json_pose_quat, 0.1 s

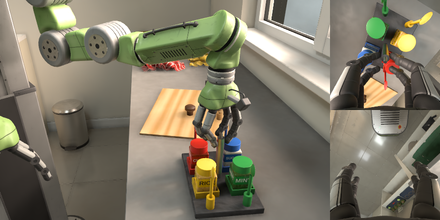R 383 -68 138, 0 0 -100, 0 100 0, 126, tips 18 -74 147, 18 74 147, -18 74 147, -18 -74 147. L 536 376 132, 0 0 -100, -24 -97 0, 20, tips 18 18 147, 18 -18 146, -18 -19 146, -18 18 147. Base. Camera 900 -95 508, -68 57 -46, 65 76 -2
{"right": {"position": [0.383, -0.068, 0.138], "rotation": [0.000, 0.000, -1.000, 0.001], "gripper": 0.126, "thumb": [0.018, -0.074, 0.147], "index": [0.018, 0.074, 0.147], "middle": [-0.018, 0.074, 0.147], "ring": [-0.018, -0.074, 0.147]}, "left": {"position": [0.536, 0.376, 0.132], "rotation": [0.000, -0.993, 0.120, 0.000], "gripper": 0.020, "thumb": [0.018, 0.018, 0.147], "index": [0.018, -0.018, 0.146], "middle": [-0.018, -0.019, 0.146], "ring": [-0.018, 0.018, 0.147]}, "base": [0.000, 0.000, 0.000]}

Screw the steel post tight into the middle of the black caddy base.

{"right": {"position": [0.383, -0.068, 0.137]}, "left": {"position": [0.535, 0.370, 0.132], "rotation": [0.000, -1.000, -0.019, 0.000], "gripper": 0.011, "thumb": [0.018, 0.013, 0.147], "index": [0.018, -0.013, 0.146], "middle": [-0.018, -0.015, 0.146], "ring": [-0.018, 0.013, 0.147]}}
